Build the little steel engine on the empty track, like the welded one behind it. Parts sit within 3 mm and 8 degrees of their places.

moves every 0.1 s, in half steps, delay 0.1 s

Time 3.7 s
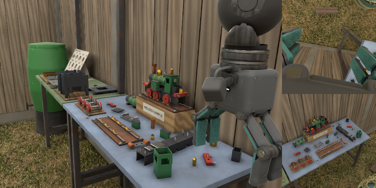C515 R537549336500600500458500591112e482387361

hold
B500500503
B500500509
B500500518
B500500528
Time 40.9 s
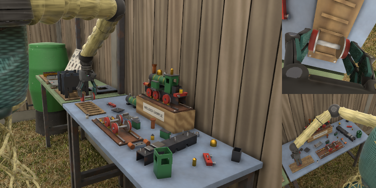C515 R423598612501600500414501449080e474476525

R553490409e572454458
R553494406e566454456
R554496408e563456453
R557496408500500500500e562460451
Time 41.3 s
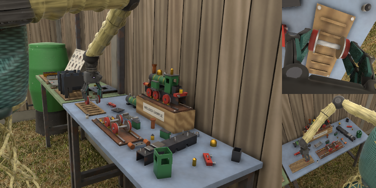C515 R434597592501600500414500449080e488466515

R556496409e558460450
R556496406e556464449
R554496408e555468447
R556498409e549468447
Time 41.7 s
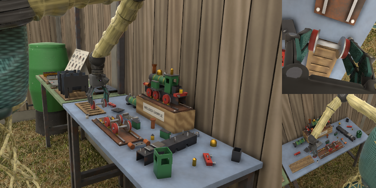C515 R446597572500600501414501449080e501457504

R556500409e548472446
R553502412e545474446
R546504422e539482452
R538508436e532492462
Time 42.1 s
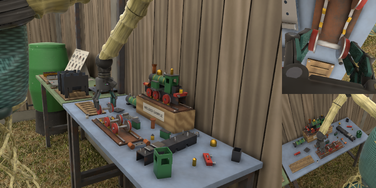C515 R458598554500600500414500449080e511452492

R524510462
R511512483
R501508493
hold
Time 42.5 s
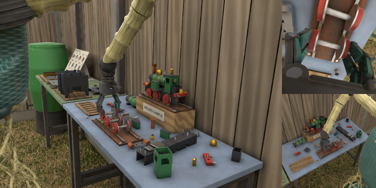C515 R461601548500600500414500449080e513452489

hold
hold
R499500501
R497504500
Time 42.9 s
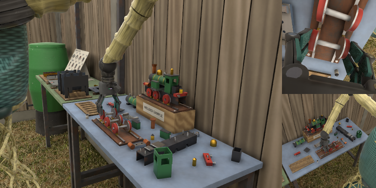C515 R461601548500600500414500449080e513453490

R497506500
R497506500
R499506501
R500506500
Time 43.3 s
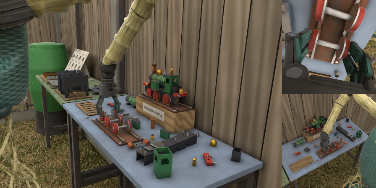C515 R460603548500600500414500449080e513454491

R500506500
R499506499
R499504499
hold
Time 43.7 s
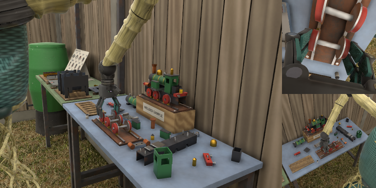C515 R461604548501600500414501449080e512454491

hold
hold
R500500500
R499498499
hold
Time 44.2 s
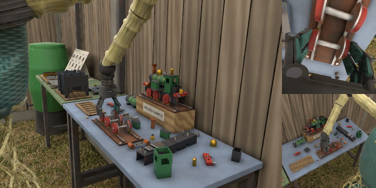C515 R461604548501600500414501449080e512454491

R496498499
hold
R497496500
R500498500
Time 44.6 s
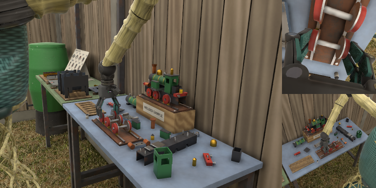C515 R460605548500600500414500449080e512455491

hold
R500500500
hold
hold
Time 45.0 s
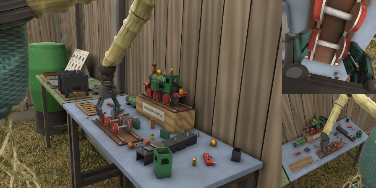C515 R460605548500600500414500449080e512455492

hold
hold
hold
R499500499
hold
hold
R500496500
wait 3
R499500501500500500512
